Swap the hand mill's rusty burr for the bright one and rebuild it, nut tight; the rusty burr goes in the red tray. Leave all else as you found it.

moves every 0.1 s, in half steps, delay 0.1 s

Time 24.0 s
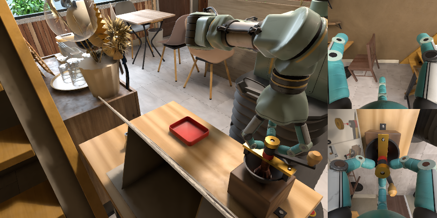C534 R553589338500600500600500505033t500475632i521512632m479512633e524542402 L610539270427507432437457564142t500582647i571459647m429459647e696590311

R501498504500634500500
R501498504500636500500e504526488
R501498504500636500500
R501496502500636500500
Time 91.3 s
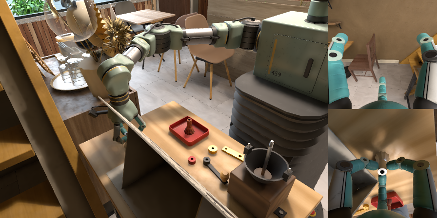C534 R461624390500600500538500593019t500483633i515508633m484509633e490561455 L610539270427507432437457564142t500582647i571459647m429459647e696590311

Rt500504500i495498500m504497500
Rt500499499i500500499m504497500
Rt500504497i494496495m505497496
Rt500508494i488493491m511494491
Rt500509494i488493491
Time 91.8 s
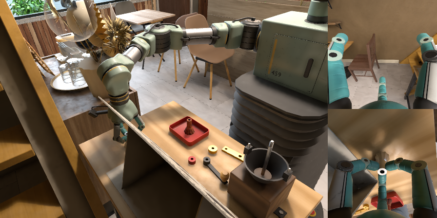C534 R461625390500600500538500593013t500485633i513507632m488507633e490561455 L610539270427507432437457564142t500582647i571459647m429459647e696590311

hold
R501488502
R501474502i489494493
R501446504
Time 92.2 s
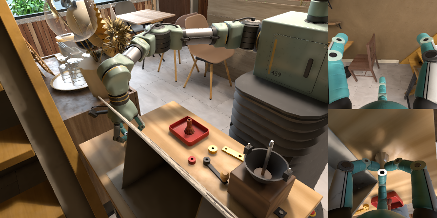C534 R460624390500600500538500593012t500486632i512506632m488507632e490561455 L610539270427507432437457564142t500582647i571459647m429459647e696590311

R502420506500504500500
R504392511500508500500t500508495i488494492m511494492
R508376516500512500500t500509494i487493490m512493490
R517370520500512500500t500510493i485492489m514492489
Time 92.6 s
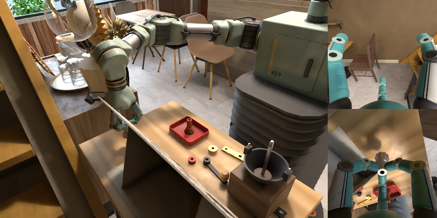C534 R461610391500600500540500591012t500486632i512506632m488507632e491553455 L610539270427507432437457564142t500582647i571459647m429459647e696590311

R531374517500512500500t500511493i485492488m514492488
R558398495500516500500
R583424470500518500500
R602450446502518499500e514482466
